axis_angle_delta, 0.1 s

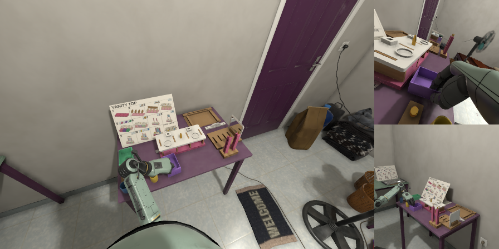R 547 -88 42, 21 -17 -96, -14 -98 14, 2, tips 19 44 148, 33 63 149, 10 66 150, -14 51 67. Base. Head -23 43. Camera 106 -33 805, 67 -29 -69, -40 -92 0

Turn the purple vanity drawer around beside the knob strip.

position: 0.0 0.0 0.0; gripper: 1.2; thumb: 0.0 -0.6 0.0; index: 0.0 0.8 0.0; middle: -0.1 0.7 0.0; ring: 0.0 -0.1 0.4
head: 0.0 0.1
